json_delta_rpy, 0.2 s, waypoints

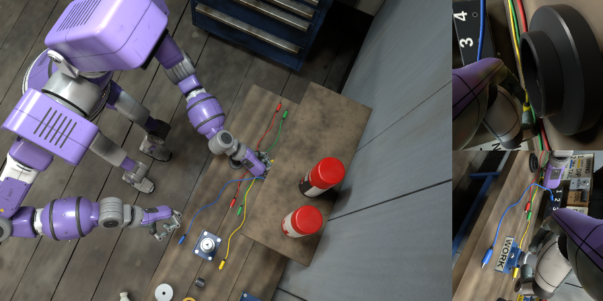R 387 -268 98, 66 -36 -66, 41 91 -8, 13, tips 17 27 106, 17 66 107, 6 44 74, -10 40 66. L 584 108 5, 59 62 -51, -73 68 0, 1, tips 17 -33 107, 19 -55 109, 6 -44 68, -10 -40 60. Base. Camera 538 -286 1320, -9 26 -96, 90 43 3

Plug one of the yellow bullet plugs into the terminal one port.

{"right": {"position": {"x": 0.8, "y": 0.3, "z": -0.5}, "thumb": {"thumb_x": 0.0, "thumb_y": -0.2, "thumb_z": 0.1}, "index": {"index_x": -0.4, "index_y": 0.1, "index_z": 0.0}, "middle": {"middle_x": 0.0, "middle_y": 0.0, "middle_z": 0.1}, "ring": {"ring_x": 0.0, "ring_y": 0.0, "ring_z": 0.1}}, "left": {"position": {"x": 0.2, "y": 2.0, "z": -4.1}, "rotation": {"roll": 0.1, "pitch": 0.3, "yaw": 0.0}, "grip": 0.00, "thumb": {"thumb_x": 3.2, "thumb_y": -21.2, "thumb_z": -13.9}, "index": {"index_x": 4.9, "index_y": 22.1, "index_z": -16.9}, "middle": {"middle_x": 0.0, "middle_y": 0.0, "middle_z": -2.5}, "ring": {"ring_x": 0.0, "ring_y": -0.5, "ring_z": -2.6}}, "base": {"forward": 0.2, "left": -0.1, "turn_left": 0.0}}
